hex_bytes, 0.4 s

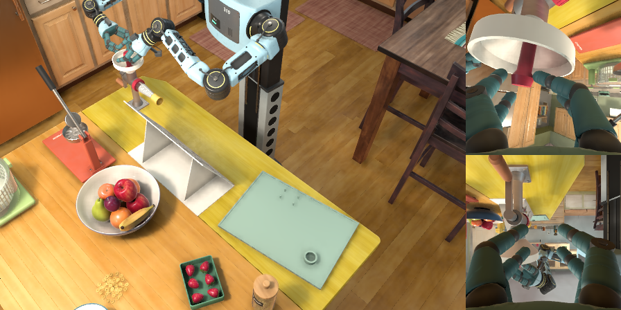R -468 1166 1563, 65 45 -62, 69 0 72, 38, tips 19 -27 131, 19 27 131, -19 27 131, -19 -28 131. L -418 1077 1376, -77 64 3, 6 11 -99, 34, tips 19 -5 124, 19 -56 131, -19 -48 131, -19 28 131. Base. Camera 1360, 1 77 63, 100 -1 0

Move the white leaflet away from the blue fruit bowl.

800800800800800800A888008008008008008008008008008008008007447FC681800800800AF78027F77F3800800800800800800800800800800800800
